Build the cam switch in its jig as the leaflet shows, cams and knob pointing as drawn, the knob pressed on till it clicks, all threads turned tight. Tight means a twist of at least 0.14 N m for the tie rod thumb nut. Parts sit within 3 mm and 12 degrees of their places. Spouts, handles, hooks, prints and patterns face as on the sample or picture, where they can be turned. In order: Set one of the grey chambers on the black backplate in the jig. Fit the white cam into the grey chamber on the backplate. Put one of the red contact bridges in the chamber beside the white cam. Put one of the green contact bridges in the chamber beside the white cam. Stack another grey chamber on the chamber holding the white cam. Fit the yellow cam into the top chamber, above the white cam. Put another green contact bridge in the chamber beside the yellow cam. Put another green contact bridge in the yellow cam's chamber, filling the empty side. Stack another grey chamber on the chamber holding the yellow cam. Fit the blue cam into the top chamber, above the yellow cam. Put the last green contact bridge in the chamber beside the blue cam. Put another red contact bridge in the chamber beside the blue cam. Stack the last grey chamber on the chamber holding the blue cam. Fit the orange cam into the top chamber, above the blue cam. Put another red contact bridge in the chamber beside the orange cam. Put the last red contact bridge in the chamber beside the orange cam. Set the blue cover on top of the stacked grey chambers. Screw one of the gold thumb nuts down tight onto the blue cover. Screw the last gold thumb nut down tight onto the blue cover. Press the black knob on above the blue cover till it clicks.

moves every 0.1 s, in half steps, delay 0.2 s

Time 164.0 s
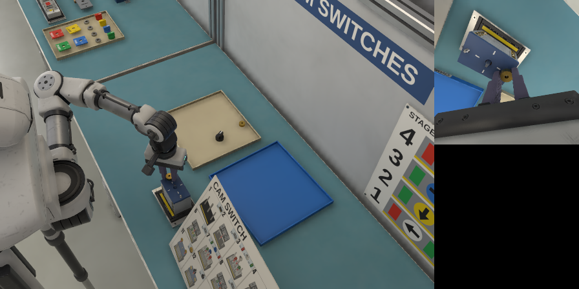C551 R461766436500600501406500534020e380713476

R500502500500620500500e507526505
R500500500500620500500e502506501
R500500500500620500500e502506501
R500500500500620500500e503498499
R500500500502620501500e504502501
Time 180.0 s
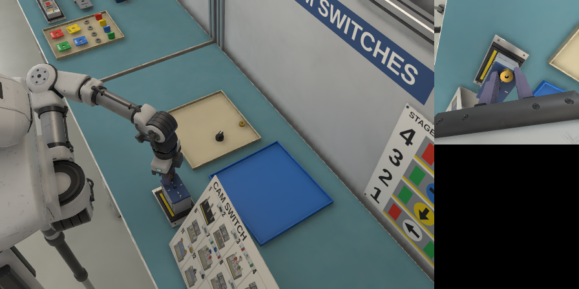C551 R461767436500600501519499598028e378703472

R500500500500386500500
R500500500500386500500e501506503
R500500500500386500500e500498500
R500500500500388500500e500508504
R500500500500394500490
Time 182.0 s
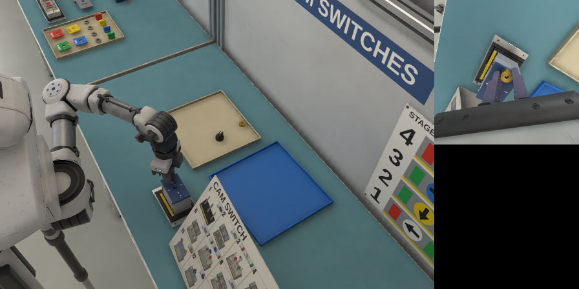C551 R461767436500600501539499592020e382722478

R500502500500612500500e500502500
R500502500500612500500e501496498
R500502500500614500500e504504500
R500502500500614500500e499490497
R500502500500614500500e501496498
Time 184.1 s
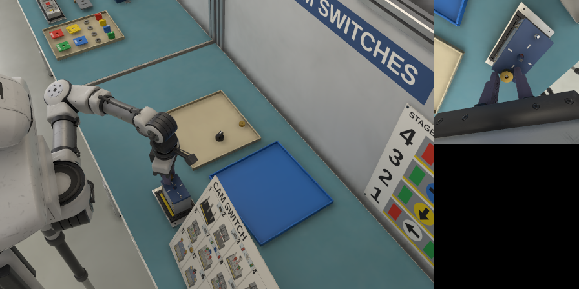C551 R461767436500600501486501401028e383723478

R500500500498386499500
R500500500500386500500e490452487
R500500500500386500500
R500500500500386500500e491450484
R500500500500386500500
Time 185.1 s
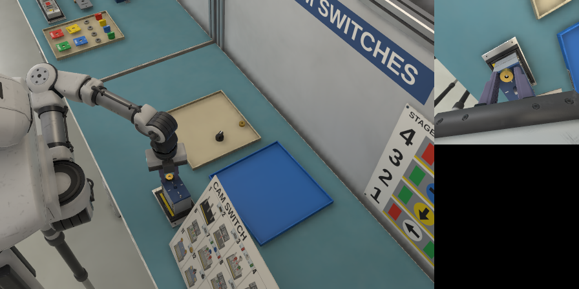C551 R461767436500600501594500535028e379703472

R500500500500386500500e500498500
R500502500500386500500e500500500
R500502500500386500500e498498499
R502500501500386500500e499504502
R502500501500386500500e502500501
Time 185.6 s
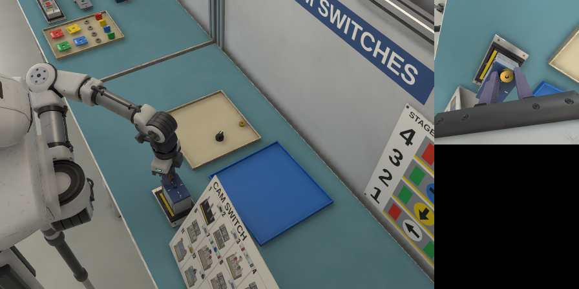C551 R461767436500600501518499598028e378703472

R502500501500386500500e501504503
R500500500500386500500e500498500
R498500499501386498500e498502499
R500500500501386498500e498498499
R500500500500386500500e502512505
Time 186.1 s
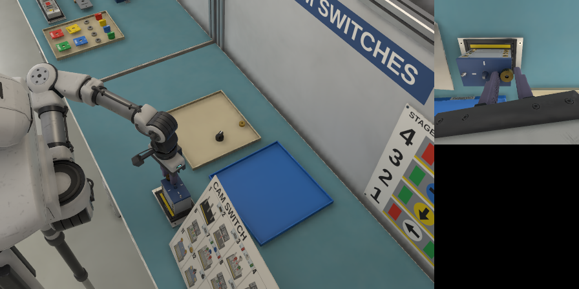C551 R461767436500600501425499566028e379703472

R500500500500386500500
R500502500498394499483
R500500500500430500500
R501500498500478500500
R501500498500540500500
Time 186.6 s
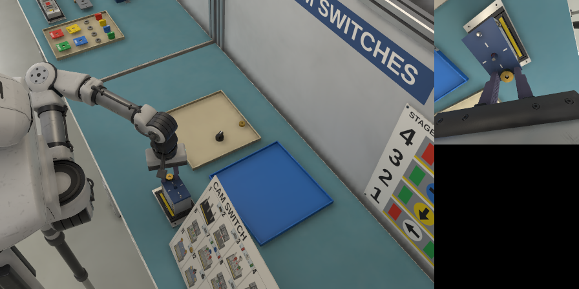C551 R461767437500600501404500471028e378701471

R501502498500588500500
R500502500500610500500e505552519
R502502501500614500500
R502502501500614500500
R500502500500616500500e507550514
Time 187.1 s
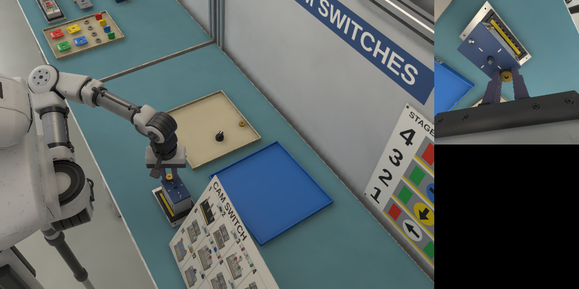C551 R461767436500600502400500509020e379706474

R501502498500616500500
R501502498500616500500e509542510
R500502500500616500500
R500502500500614500500e509534506
R500502500500614500500e504506500
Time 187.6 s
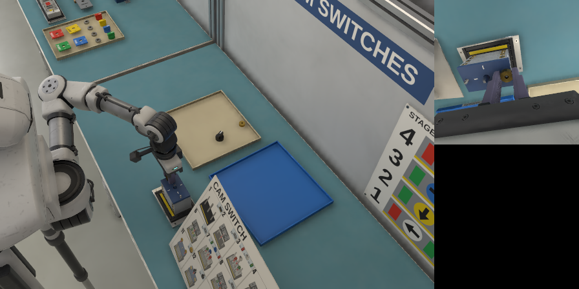C551 R461767436500600501447499585020e381719477

R500502500500616500500e502504501
R500502500500616500500e500500500
R500502500500614500500e500500500
R500502500500614500500e500500500
R500502500500614500500e501494498
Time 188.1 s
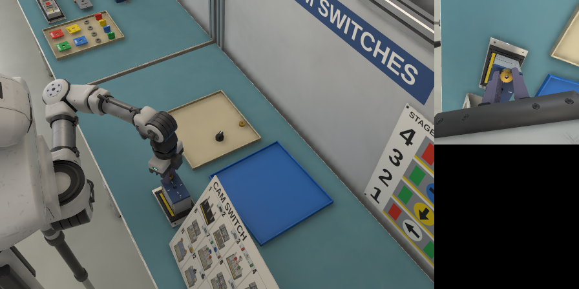C551 R461767436500600500555500583020e382723478

R500502500500614500500e502504501
R500502500500614500500e501494498
R500502500500614500500e500500500
R500502500500614500500e502506501
R500502500500614500500e503500499
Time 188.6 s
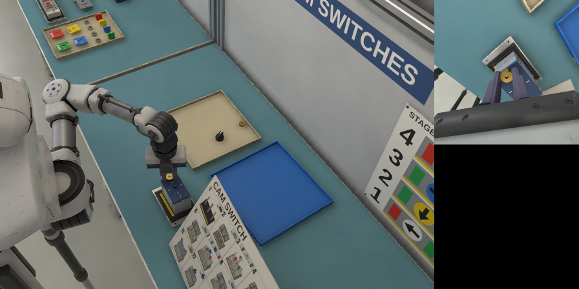C551 R461767436500600501600500495020e382722478

R500502500500614500500e504504500
R500502500500614500500e499490497
R500502500500606500500e501494498
R500502500502568501500
hold
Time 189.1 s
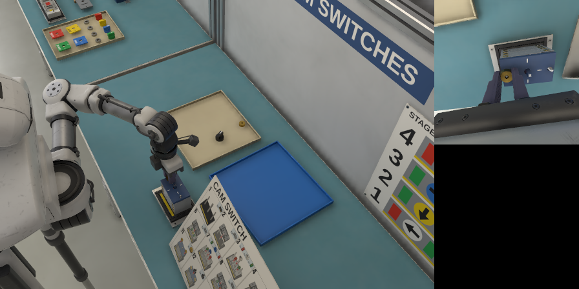C551 R461767436500600501547501412019e382722478

R500502500500506500500
hold
hold
R500502500502544501500e507514503
R500502500502580501500
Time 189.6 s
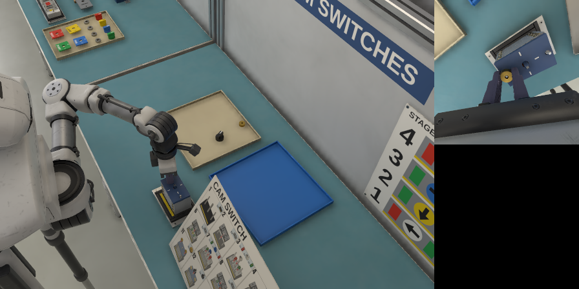C551 R461767436500600501518501402019e382722478

R500502500500564500500e507524503
R500502500500526500500
hold
hold
R500502500500500500510
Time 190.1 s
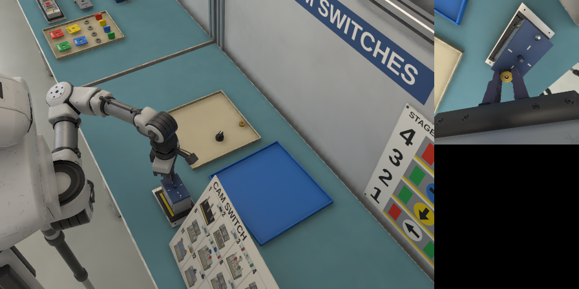C551 R461767436500600501479501402019e384726479

R500502500500500500508
hold
hold
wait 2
R500502500500492500500
R500502500500454500500
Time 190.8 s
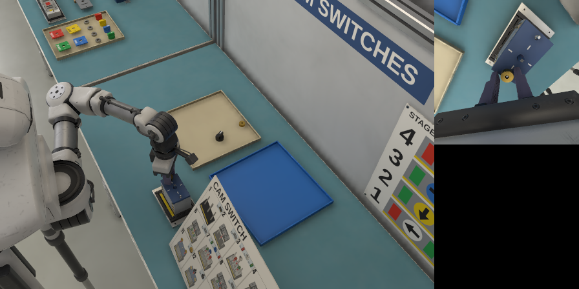C551 R461767436500600501479501402027e384726479

R500502500500412500500e490464494
R500502500502390501500
R500502500502384501500e490454492
R502502501500384500500
R502504501500386500500e489456489
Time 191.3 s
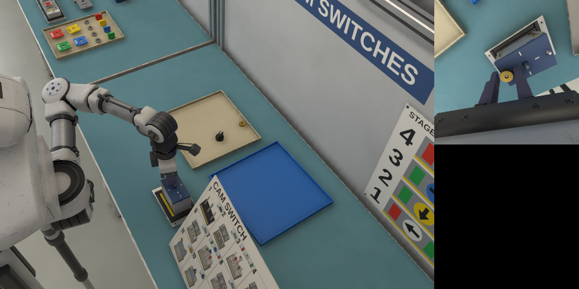C551 R461767436499600501530501405027e382721478

R502504501500386500500
R499502502500392500483e489454485
R501502503500430500500
hold
hold
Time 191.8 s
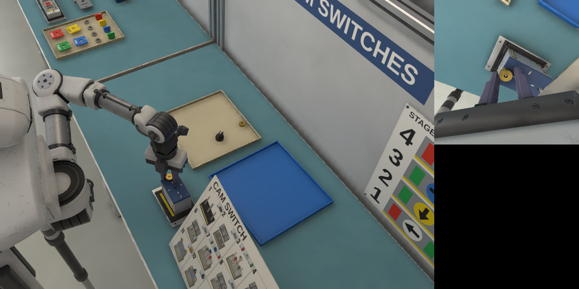C551 R461767436500600500597500476028e380710475

hold
hold
R502502501500504500500
R502502501500526500500
R502502501500548500500
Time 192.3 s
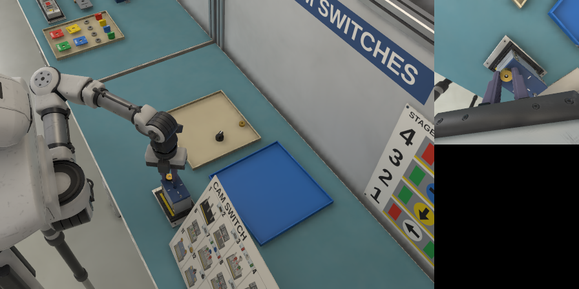C551 R461767436500600500599500487020e379708474

R502502501500540500500e504516506
hold
hold
hold
R502502501500504500510
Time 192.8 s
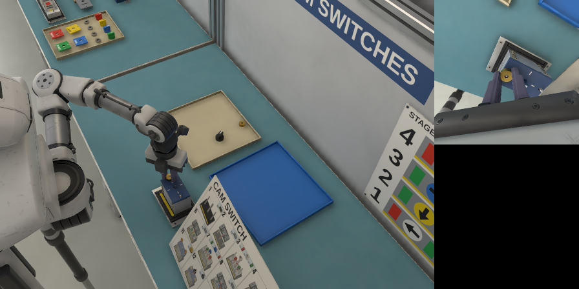C551 R461767436499600500594501466019e380711475

hold
hold
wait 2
R501502498
R501492498
R501472498500498500500
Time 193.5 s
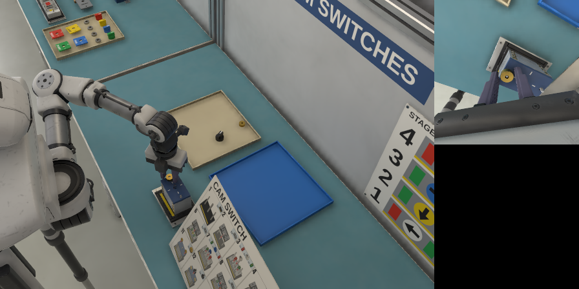C551 R461767436499600501594501465029e380711475

R512454513500484500500
R530450538500464500500e512464492
R549466562500444500500e520460493
R562490578500430500500e531468497
R568508585500424500500e542480502
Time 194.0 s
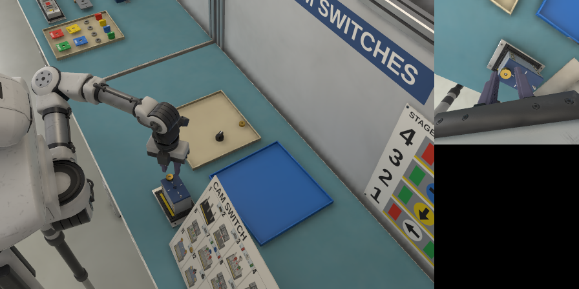C551 R464759440500600501597501477029e381706474

R571518588500422500500e549504511
R571524588501420498500e554528517
R569528585503422499500
R568530585502422501500
R569528585500422500500
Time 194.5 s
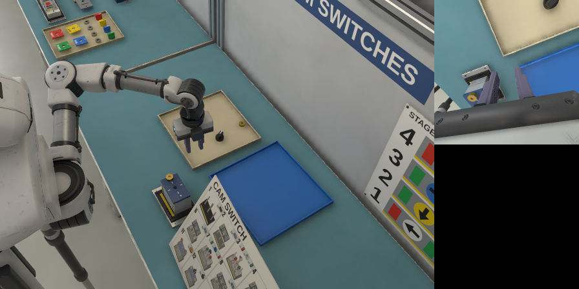C551 R479760459499600500593501536029e392704476

R569530585501422498500e565508504
R569530585503422499500e568508501
R569530587503422499500e574514499
R569532585502422501500e579520495
R568534585502424501500
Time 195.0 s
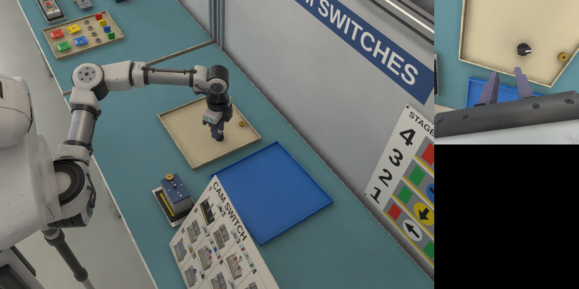C551 R499767484500600500540500592029e409708477

R565536581503426499500
R554538571501436498500
R541536553501452498500
R526528532502470501500
R512514513
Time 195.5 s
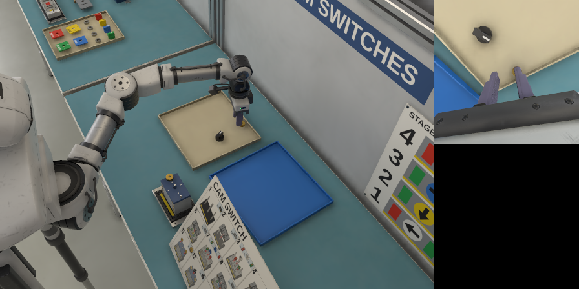C551 R515775505500600501475499597029e430715475

hold
hold
hold
R500516500e498498499
R500530500e497510501
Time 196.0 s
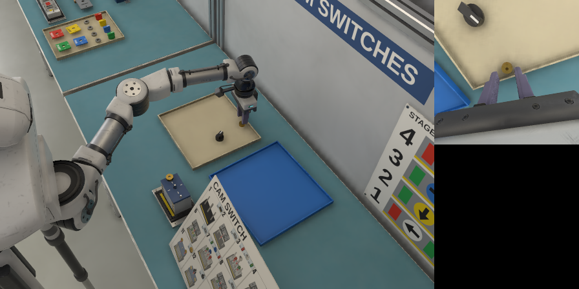C551 R519779510500600501463499593029e436718474

R502530501e499516502
R500522500e499512502
R501516498e496508500
R500514500e498504499
R502510501
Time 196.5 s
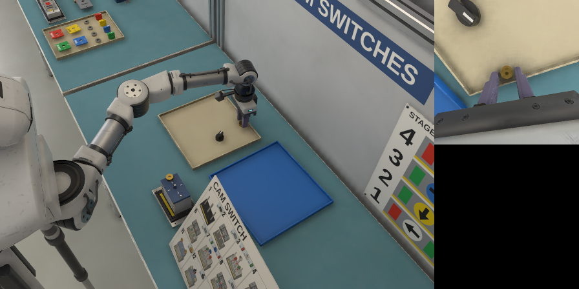C551 R519784510500600501463499593029e436720474

hold
hold
R498498499501500498488
hold
R499500502
